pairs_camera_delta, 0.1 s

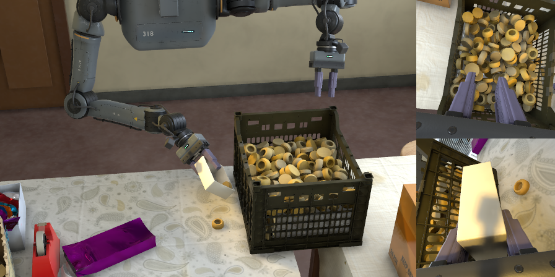R 8 104 1908, 59 73 -35, -65 69 32, 46. L 348 -136 1813, -5 99 11, -99 -4 -11, 30. Camera 1284, -1 -83 -56

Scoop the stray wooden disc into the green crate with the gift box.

R: position x=-10 y=-41 z=-30 rotation rx=-0.3 ry=-3.5 rz=-1.9 grip=-10 | L: position x=+0 y=+0 z=+0
